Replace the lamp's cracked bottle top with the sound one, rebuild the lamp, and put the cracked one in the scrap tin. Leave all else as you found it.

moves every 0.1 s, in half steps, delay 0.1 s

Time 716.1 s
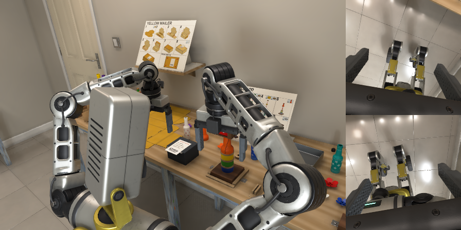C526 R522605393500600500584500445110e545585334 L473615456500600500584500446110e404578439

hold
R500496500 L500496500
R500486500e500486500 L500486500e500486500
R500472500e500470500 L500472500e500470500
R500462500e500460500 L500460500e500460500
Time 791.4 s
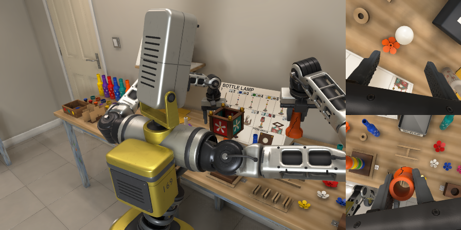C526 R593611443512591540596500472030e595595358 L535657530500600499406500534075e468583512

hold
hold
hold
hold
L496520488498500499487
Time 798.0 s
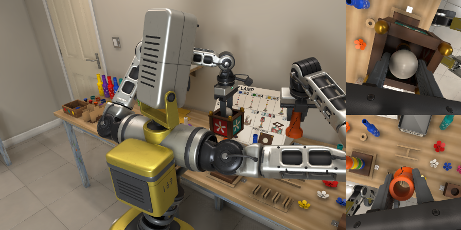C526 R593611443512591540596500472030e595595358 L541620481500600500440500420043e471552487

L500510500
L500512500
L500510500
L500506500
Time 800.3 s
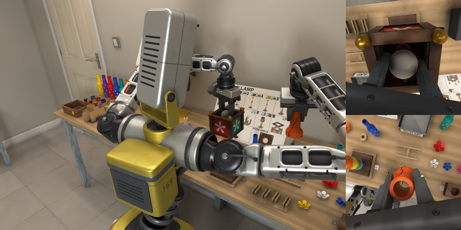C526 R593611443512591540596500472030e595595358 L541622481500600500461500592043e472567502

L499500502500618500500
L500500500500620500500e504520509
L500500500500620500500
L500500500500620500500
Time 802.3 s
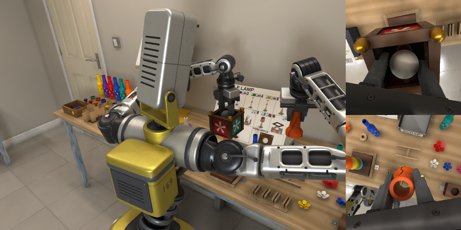C526 R592611443512591540596500472030e595595358 L541623481500600500548500412048e476584508

L500500500500386500500
L500500500500384500500
L500500500500382500500
L500500500500382500500
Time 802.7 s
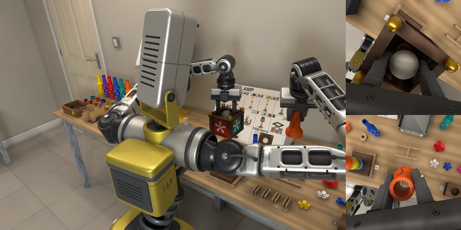C526 R593611443512591540596500472030e595595358 L541623481500600500597500475048e475580507

L500500500500384500500
L500500500500384500500e494476491
L500500500500382500500
L500498500500382500500
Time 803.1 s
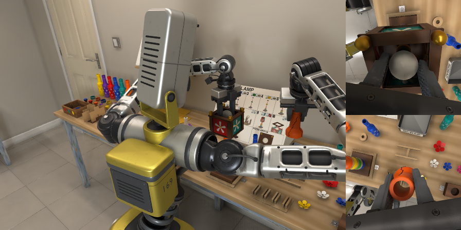C526 R593611443512591540596500471030e595595358 L541623481500600500581500559048e474576506

L500498500500384500500
L500500500500384500500
L500500500500384500500e495472485
L501500498500384500500
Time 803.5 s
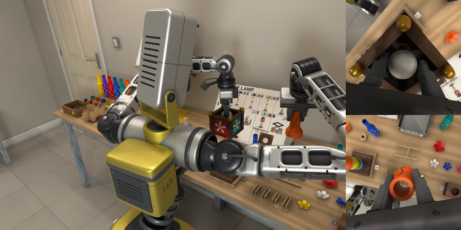C526 R593611443512591540596500471030e595595358 L541623481500600500506500600048e473571504

L501500498502382501500
L498500499502382501500
L500500500500384500500
L500500500500384500500
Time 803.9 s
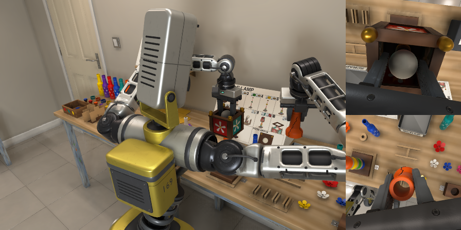C526 R593611443512591540596500471030e595595358 L541623481500600500426500568048e472565500

L500500500500384500500e497468475
L500500500500384500500
L500500500500382500500
L500500500500390500500
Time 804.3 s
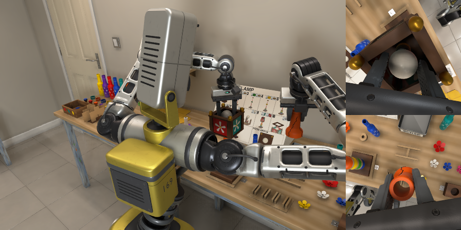C526 R592610443512591540596500472030e595595358 L541623481500600500401500487048e471558495

L500498500500432500500
L500500500500476500492
hold
hold
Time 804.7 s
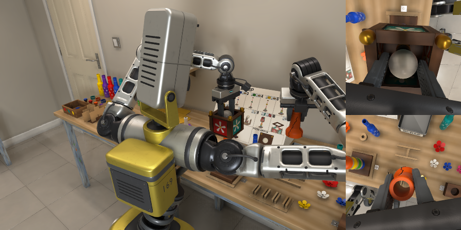C526 R592611443512591540596500472030e595595358 L541623481500600500421500438043e471555491

hold
L500500500500502500495
hold
L499500502500500500500
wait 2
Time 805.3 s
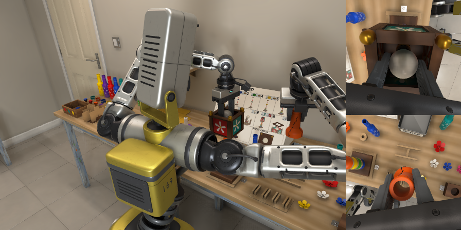C526 R593611443512591540596500471030e595595358 L541623481500600500421500439043e471555491

L500500500500544500500
L500502500500588500500
L500502500500610500500
L498502499500616500500
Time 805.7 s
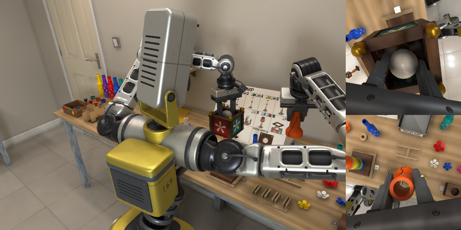C526 R593611443512591540596500472030e595595358 L541623481500600500403500477043e471558494

L497502501500618500500e501526522
L497502501500620500500
L500502500500620500500
L500502500500618500500
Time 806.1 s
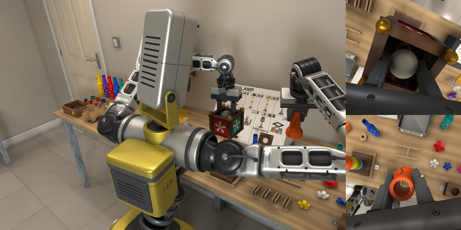C526 R593611443512591540596500471030e595595358 L541623481500600500421500562043e471564499

L497502501500618500500
L497502501500620500500
L497502501499620502500e504522512
L500502500499620502500
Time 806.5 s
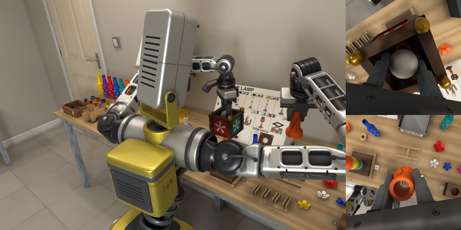C526 R593611443512591540596500472030e595595358 L541623481501600500499500600043e472570503

L500502500500620500500
L500502500500618500500
L497502501500618500500
L499502502500620500500
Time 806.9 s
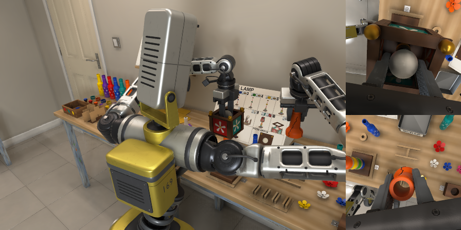C526 R593611443512591540596500472030e595595358 L541623481500600500577500564043e474575505

L499502502499620502500
L499502502499618502500e504516505
L499502502500618500500
L499502502500620500500
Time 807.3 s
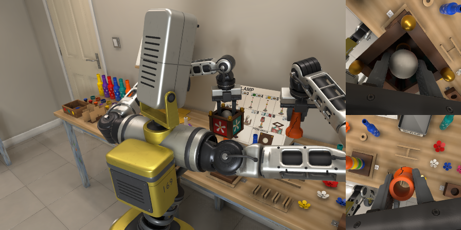C526 R593611443512591540596500471030e595595358 L541623481501600500598500479043e475580507

L499502502499620502500
L499502502500620500500
L499502502502620501500
L499502502502610501500
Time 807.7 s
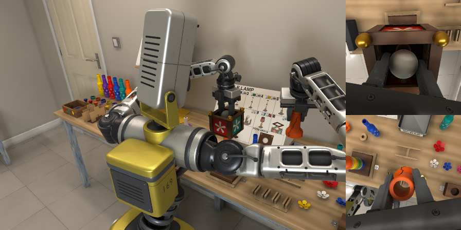C526 R593611443512591540596500472030e595595358 L541623481500600500544499410043e476584508

L500502500500568500500
L499502502500526500510
L499502502502504501505
L500500500
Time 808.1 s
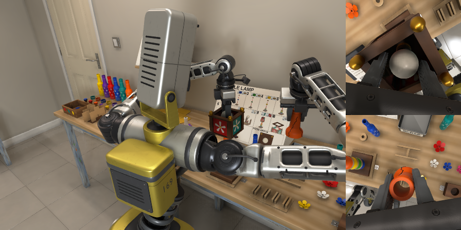C526 R593611443512591540596500472030e595595358 L541623481500600500504500400053e477586508

L501498498500500500500
L501500498498494499500
L500500500500462500500e497486498
L500500500500426500500e490464494
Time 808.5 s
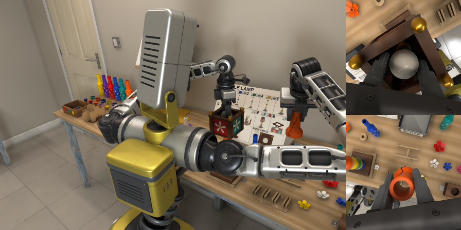C526 R593611443512591540596500472030e595595358 L541623481500600500509500400048e477586508

L500498500500400500500
L500498500500386500500
L500500500500382500500e493474493
L500500500500382500500
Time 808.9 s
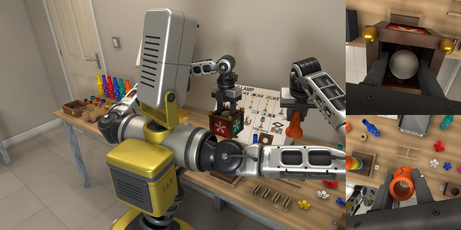C526 R593611443512591540596500472030e595595358 L541623481500600500576500435048e475580507

L500500500500380500500
L500500500500380500500
L500500500500380500500
L500500500500382500500
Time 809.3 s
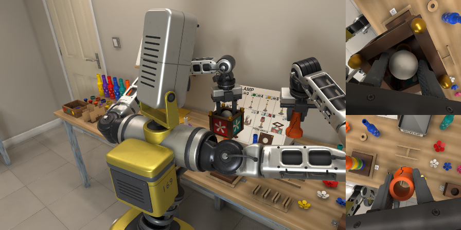C526 R593611443512591540596500472030e595595358 L541623481500600500598500519048e474575505

L498500499500382500500e494472487
L500500500500380500500
L500500500500380500500e496482491
L500500500500382500500
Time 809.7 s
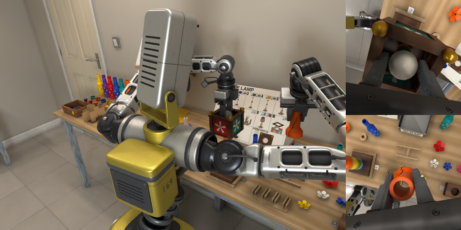C526 R593611443512591540596500471030e595595358 L541623481500600500547500588048e472570503

L500500500500382500500
L500500500500380500500
L500500500502380501500
L500500500502382501500
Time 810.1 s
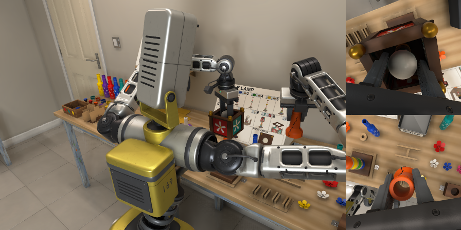C526 R593611443512591540596500472030e595595358 L541623481500600500460500592048e471565500

L500498500500382500500e497468475
L500498500500380500500
L500500500500380500500
L501500498500382500500
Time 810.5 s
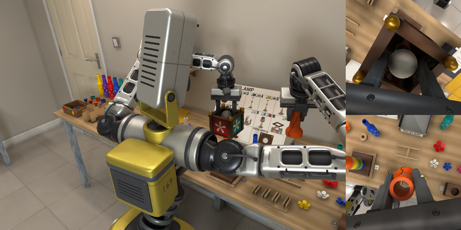C526 R592611443512591540596500472030e595595358 L541623481500600500403500526048e471559495

L498500499500382500500
L500500500500390500500
L500500500500430500500
L500500500500474500492
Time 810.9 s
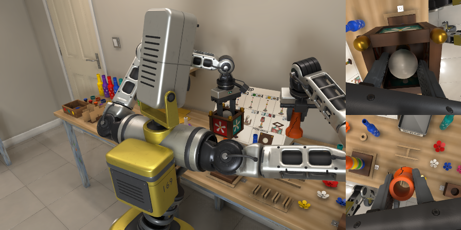C526 R592611443512591540596500472030e595595358 L541623481500600500415500447048e471554489

hold
L500500500
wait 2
L500500500500502500495
hold
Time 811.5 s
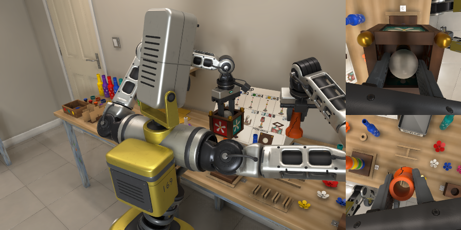C526 R593611443512591540596500472030e595595358 L541623481500600500418500443043e471553488

hold
L500500500500544500500e500506507
L500500500500588500500
L500500500500610500500
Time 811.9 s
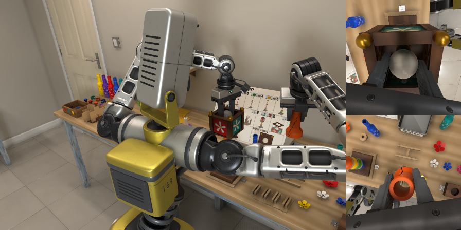C526 R593611443512591540596500472030e595595358 L541623481500600500411500454043e471554488

L498500499500616500500
L498500499500618500500
L498500499498618499500
L500500500498620499500
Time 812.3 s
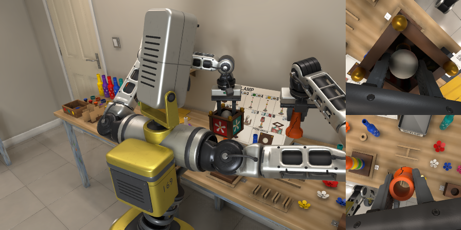C526 R593611443512591540596500471030e595595358 L541623481500600501407500537043e471559495

L500500500500620500500e502524520
L498500499500618500500
L497500501500618500500
L497500501499620502500
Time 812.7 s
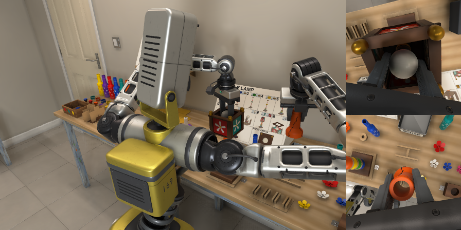C526 R593611443512591540596500472030e595595358 L542623481500600501471500596043e472565500

L498500499499620502500
L498500499500620500500e504522512
L497500501500618500500
L499500502499618502500
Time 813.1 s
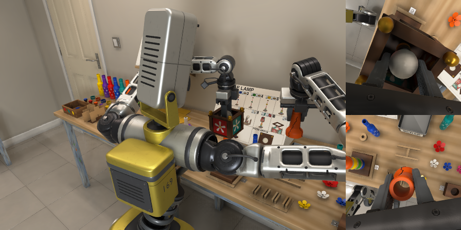C526 R593611443512591540596500472030e595595358 L541623481500600501557499582043e473571504

L500500500499620502500
L500502500499620502500
L499500502500618500500
L499500502500618500500e504516505
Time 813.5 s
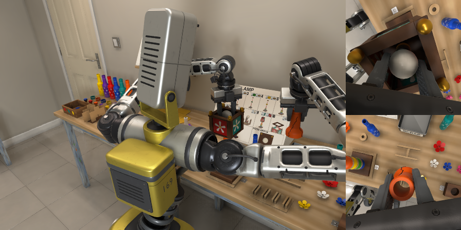C526 R593611443512591540596500472030e595595358 L541623481500600500600500507043e474577506

L499500502500620500500
L499500502500620500500
L499500502500620500500
L499500502502618501500
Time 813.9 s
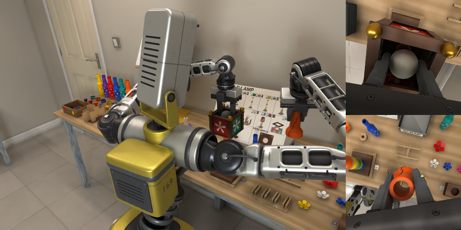C526 R593611443512591540596500471030e595595358 L541623481500600500568499427043e475581508

L502500501502610501500
L502500501500570500500
L499500502500526500510
L500500500500504500505
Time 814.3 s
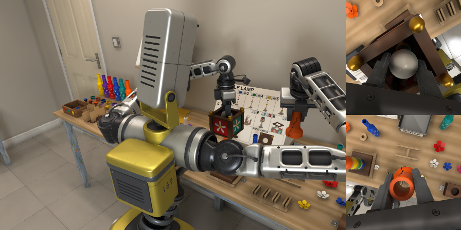C526 R593611443512591540596500472030e595595358 L541623481500600500501500400043e476585508

L500500500
hold
L500500500500492500500
L500500500500452500500e497486498
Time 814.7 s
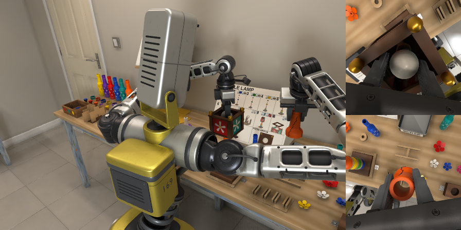C526 R593611443512591540596500472030e595595358 L541623481500600500499500400048e476585508

L500500500502406501500
L500500500502386501500
L501500498500382500500
L500500500500380500500
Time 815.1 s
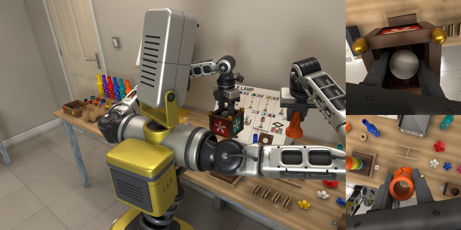C526 R592611443512591540596500472030e595595358 L541623481500600500554500416048e476582507

L498500499500380500500
L500500500500380500500e493476493
L500500500500382500500
L500498500500382500500
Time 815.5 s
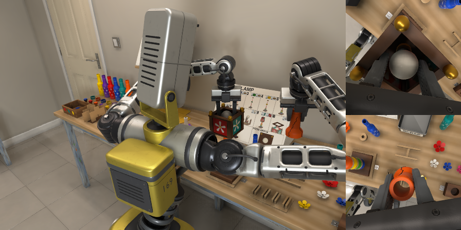C526 R593611443512591540596500471030e595595358 L541623481500600500599500490048e474578506

L500498500500380500500
L500500500500380500500
L500500500500382500500e494472487
L500500500500382500500
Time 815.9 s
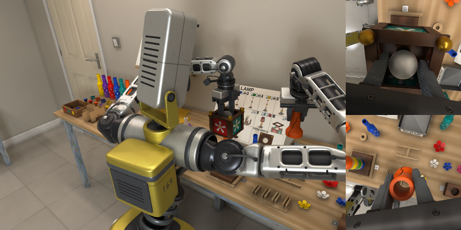C526 R593611443512591540596500471030e595595358 L541623481500600500570500571048e473573505

L500500500502380501500
L500500500502380501500
L500500500500382500500
L498500499500382500500e494468480
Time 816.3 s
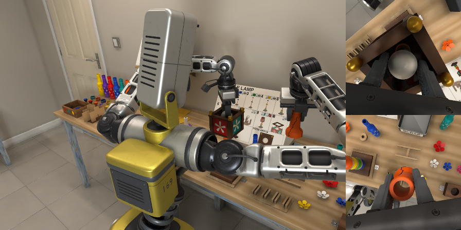C526 R593611443512591540596500471030e595595358 L541623481500600500488500599048e472567501

L498500499500380500500
L500500500500380500500
L500500500500382500500
L500500500502382501500
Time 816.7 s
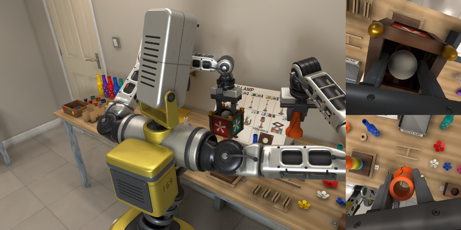C526 R593611443512591540596500471030e595595358 L541623481500600500415500552048e471561497

L501500498502380501500
L500498500500380500500e502470463
L500498500500390500500
L500500500500432500500
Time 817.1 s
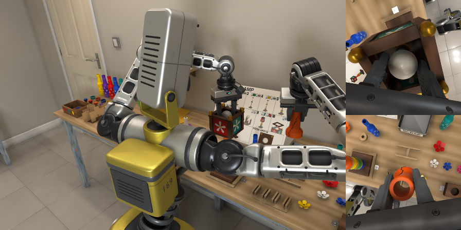C526 R593611443512591540596500471030e595595358 L541623481500600500406500466048e471555490

L500500500500476500492
hold
L500500500
hold
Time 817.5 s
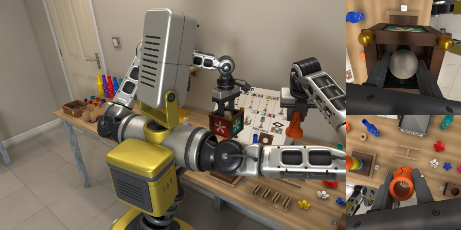C526 R593611443512591540596500471030e595595358 L541623481500600500421500439043e471553487

L500500500500500500495
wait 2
L500500500500544500500
L500500500500590500500
L500500500498610499500
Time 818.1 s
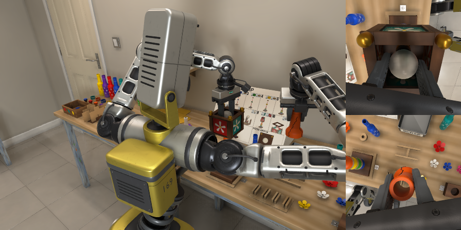C526 R593611443512591540596500472030e595595358 L541623481500600500414500450043e471554488

L498500499498616499500
L498500499500618500500
L498500499500618500500
L500500500498618499500e501524522
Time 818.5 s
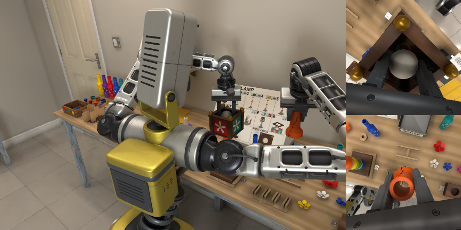C526 R593611443512591540596500472030e595595358 L541623481500600501410500543043e471562497

L500500500498620499500
L498500499500620500500
L498500499500618500500
L497500501497618501500
